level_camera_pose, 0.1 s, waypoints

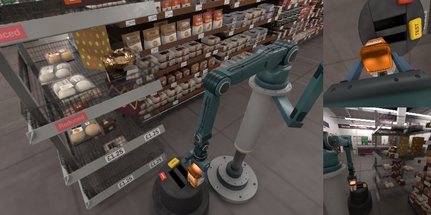R 146 852 490, -1 100 0, -57 0 82, 81. Camera 1363, -4 64 77, 100 6 0
R537713373499600500443500582081

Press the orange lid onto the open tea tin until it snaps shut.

R537711373500600500443500582071
